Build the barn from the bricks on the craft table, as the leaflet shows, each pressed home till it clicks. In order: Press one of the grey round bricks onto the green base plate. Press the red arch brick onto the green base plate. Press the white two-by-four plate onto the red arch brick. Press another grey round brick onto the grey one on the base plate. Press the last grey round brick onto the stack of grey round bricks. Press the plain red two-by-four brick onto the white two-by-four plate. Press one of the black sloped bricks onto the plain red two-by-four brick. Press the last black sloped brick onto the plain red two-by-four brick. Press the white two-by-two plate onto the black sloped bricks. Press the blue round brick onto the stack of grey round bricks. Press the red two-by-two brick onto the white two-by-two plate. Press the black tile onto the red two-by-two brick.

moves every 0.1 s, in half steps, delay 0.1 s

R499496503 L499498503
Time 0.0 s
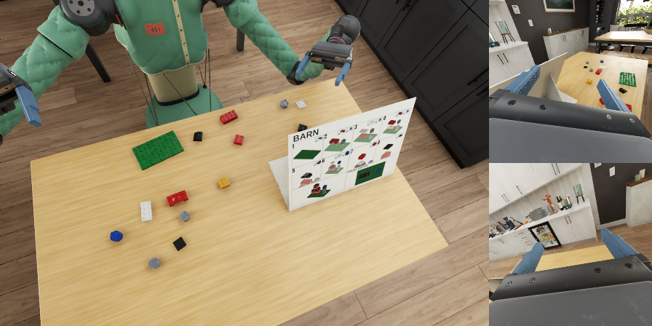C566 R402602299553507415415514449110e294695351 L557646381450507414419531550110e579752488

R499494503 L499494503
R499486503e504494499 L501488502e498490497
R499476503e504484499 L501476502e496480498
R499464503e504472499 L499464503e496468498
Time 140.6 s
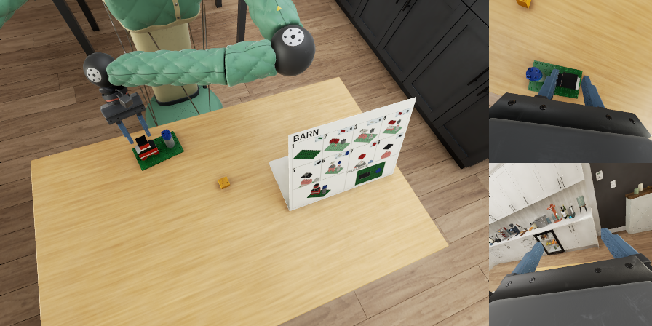C566 R401547299553507415415514449110e294639351 L426682349529582451414500449045e534616381

L516412547500500500540e510386501
L519414555500500500540e509388506
L519418555500500500525e509388511
L516436542e512420511
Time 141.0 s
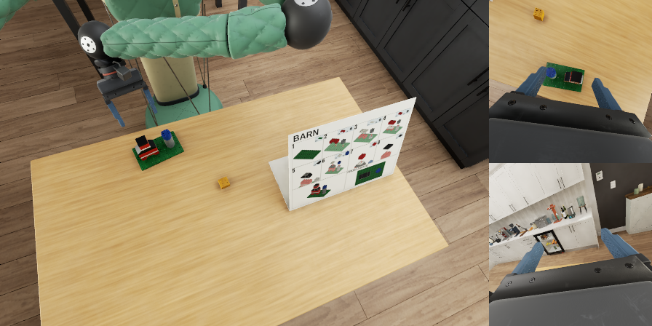C566 R401547299553507415415514449110e294639351 L430665358529582451414500449109e536592382

L509450525e505456508
L504472514
L503484505
L501492502
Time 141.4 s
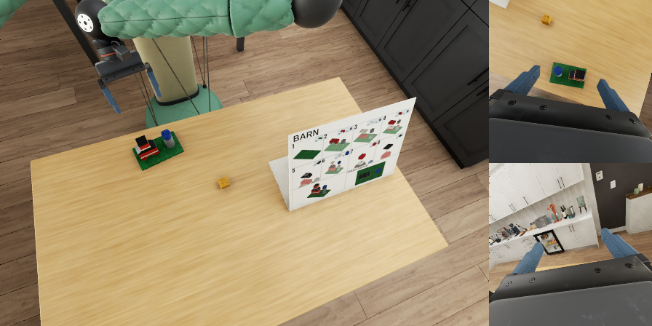C566 R401547299553507415415514449110e294639351 L431658361529582451414500449110e537585383

hold
hold
hold
hold
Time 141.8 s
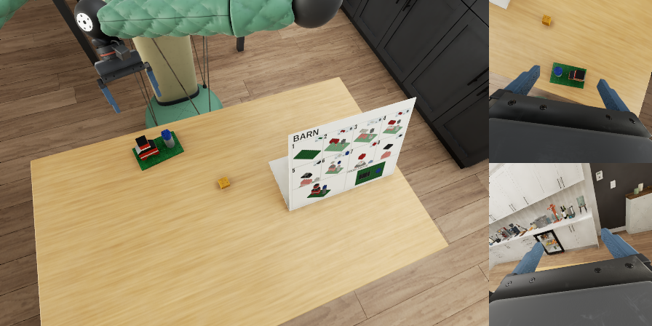C566 R401547299553507415415514449110e294639351 L431658361529582451414500449110e537585383

hold
hold
hold
hold
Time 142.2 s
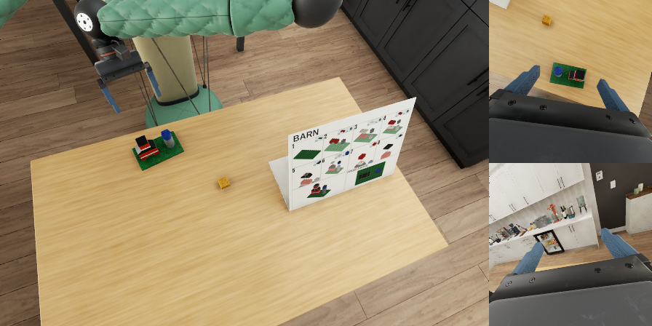C566 R401547299553507415415514449110e294639351 L431658361529582451414500449110e537585383

hold
hold
hold
hold
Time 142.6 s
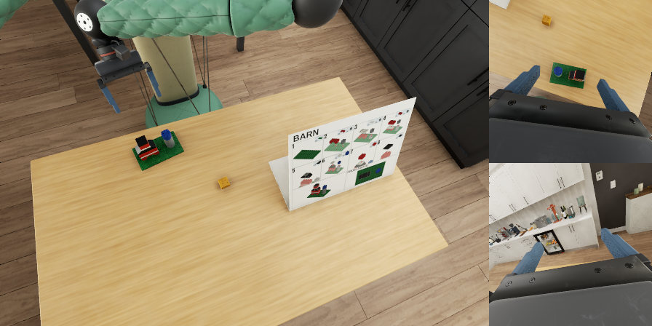C566 R401547299553507415415514449110e294639351 L431658361529582451414500449110e537585383

done
